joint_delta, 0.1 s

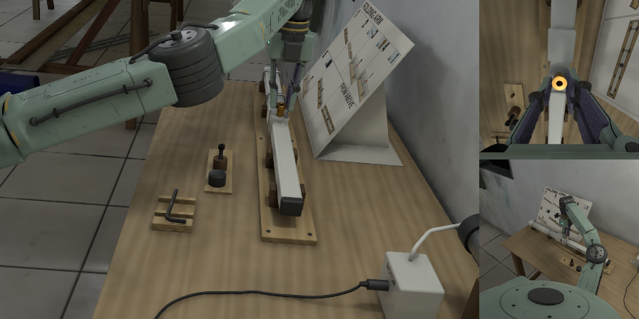R joints -11 110 -87 56 -75 103 -29, 709 411 108, 0 1 -100, 99 13 0, 22. Torso joints 580. Base. Camera 664 -642 513, -3 88 -47, 99 8 9

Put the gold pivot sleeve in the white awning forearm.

R506491497517497488508479
